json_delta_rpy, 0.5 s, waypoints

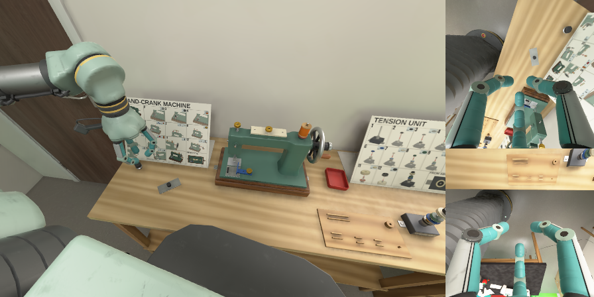R 303 -348 398, 0 0 -100, -33 -94 0, 43, tips 0 -30 147, 26 14 147, -26 15 147. L 332 357 315, -1 0 -100, 43 90 -1, 26, tips 0 22 146, 18 -10 146, -18 -11 146. Base. Head 19 48. Camera 99 25 700, 63 22 -74, 32 -95 0

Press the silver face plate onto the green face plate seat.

{"right": {"position": {"x": 0.0, "y": 0.3, "z": 0.1}, "thumb": {"thumb_x": 0.0, "thumb_y": 0.3, "thumb_z": 0.0}, "index": {"index_x": -0.1, "index_y": -0.2, "index_z": 0.1}, "middle": {"middle_x": 0.1, "middle_y": -0.1, "middle_z": 0.0}}, "left": {"position": {"x": 64.0, "y": 24.5, "z": -203.6}, "rotation": {"roll": 0.0, "pitch": -0.5, "yaw": 11.5}, "thumb": {"thumb_x": 0.0, "thumb_y": 0.2, "thumb_z": 0.8}, "index": {"index_x": 0.8, "index_y": -0.8, "index_z": 0.9}, "middle": {"middle_x": -0.2, "middle_y": 0.2, "middle_z": 1.0}}, "base": {"forward": 0.0, "left": -0.2, "turn_left": 0.0}}
